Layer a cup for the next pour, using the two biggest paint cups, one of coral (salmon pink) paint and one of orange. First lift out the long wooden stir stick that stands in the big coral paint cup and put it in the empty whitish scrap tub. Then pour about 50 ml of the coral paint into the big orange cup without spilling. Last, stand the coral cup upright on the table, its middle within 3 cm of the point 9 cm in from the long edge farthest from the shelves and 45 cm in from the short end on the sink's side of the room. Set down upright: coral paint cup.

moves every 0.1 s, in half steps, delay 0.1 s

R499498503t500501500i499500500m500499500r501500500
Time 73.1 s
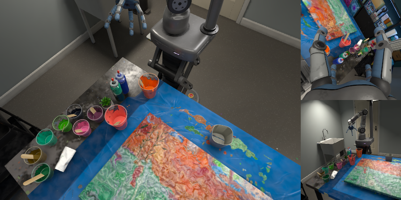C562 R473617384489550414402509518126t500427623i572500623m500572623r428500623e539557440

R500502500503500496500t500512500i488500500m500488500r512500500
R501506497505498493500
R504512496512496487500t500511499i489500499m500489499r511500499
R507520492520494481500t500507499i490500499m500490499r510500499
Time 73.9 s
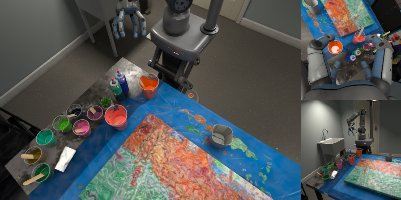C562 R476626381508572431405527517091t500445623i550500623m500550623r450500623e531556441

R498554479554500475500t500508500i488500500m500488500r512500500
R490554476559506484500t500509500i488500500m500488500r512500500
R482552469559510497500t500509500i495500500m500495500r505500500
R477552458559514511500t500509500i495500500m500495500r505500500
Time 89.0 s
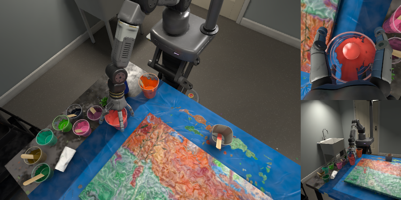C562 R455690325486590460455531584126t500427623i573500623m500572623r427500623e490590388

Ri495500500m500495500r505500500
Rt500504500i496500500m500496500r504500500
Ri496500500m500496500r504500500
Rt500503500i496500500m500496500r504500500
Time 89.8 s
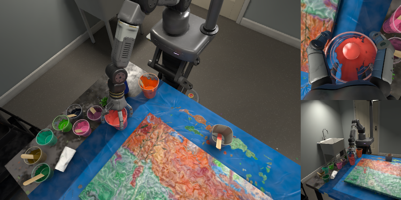C562 R455690325486590460455531584110t500437624i561500624m500561623r439500623e490590388

Rt500503500i496500500m500496500r504500500
Rt500503500i496500500m500496500r504500500
Rt500498500i496500500m500496500r504500500
Ri496500500m500496500r504500500
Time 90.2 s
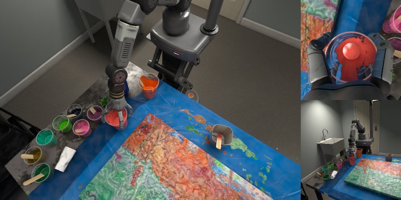C562 R455690325486590460455531584102t500441624i557500623m500556623r443500623e490590388

Ri496500500m500496500r504500500
Ri496500500m500496500r504500500
Ri496500500m500496500r504500500
Ri496500500m500496500r504500500
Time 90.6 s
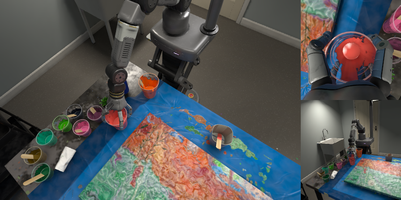C562 R455690325486590460455531584101t500438624i553500623m500552623r448500623e490590388

Ri496500500m500495500r505500500
Ri500500499m500501500
Rt500507500i497500500m500497500r503500500
Rt500511500i491500500m500491500r508500500
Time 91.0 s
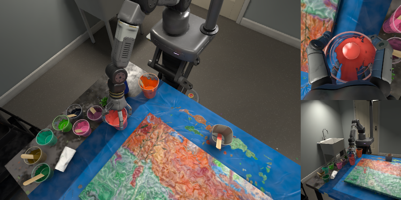C562 R455690325486590460455531584100t500438624i551500623m500551623r450500623e490590388

Rt500511500r509500500
Rt500508500i490500500m500489500r511500500
Ri490500500m500489499r511500499
Rt500504500
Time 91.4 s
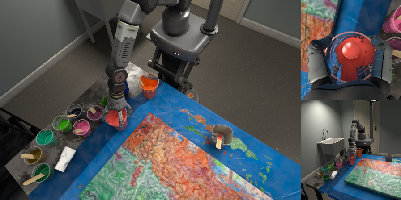C562 R455690325486590460455530584089t500446623i549500623m500549623r451500623e490590388

hold
Rm500490499r509501499
hold
R499494503
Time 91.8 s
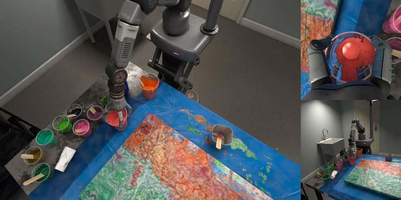C562 R455690325486590460455530584089t500446623i548500623m500549623r452500623e490590388

R499480503i491501499r510501499
R499460503
R501434502i491501500r510501500
R502412504i492501500r509501500
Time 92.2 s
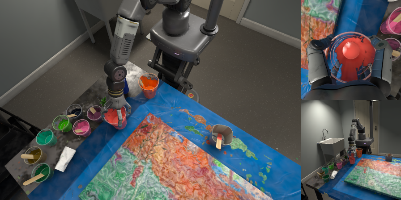C562 R455684325486590460455531584089t500447623i548500623m500549623r452500623e490588390

R503400505i492501500r509501500
R506394508500498496500i491502500r511502500
R525402519498496487500i491502500r511502500
R544412529495494480500i491502499r510502499
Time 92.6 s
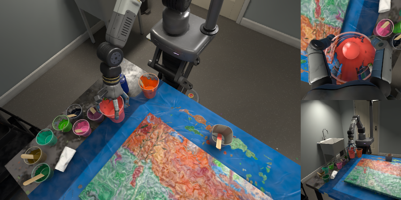C562 R457663326488591459455532584089t500447623i548500623m500549623r452500623e495577396

R562434543493492472500i491502499m499490499r509502499
R575452552492490466500i491502500m499490499r509502499
R580470556491490464500i492502500m499490499r509502499
R580486561492490462500i492502500m499490499r510502499
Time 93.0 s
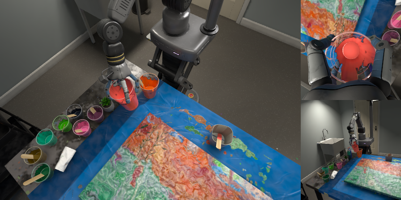C562 R471650335510588454459545579089t500447623i548500623m500549623r452500623e500567407

R576504567491490460500i491502500m499490499r510502499
R576518571489488461500i491502500m499490500r510502500
R570528572490488462500i492502500m499490500r509502500
R566538572493490463500i492502500m499490500r509503500
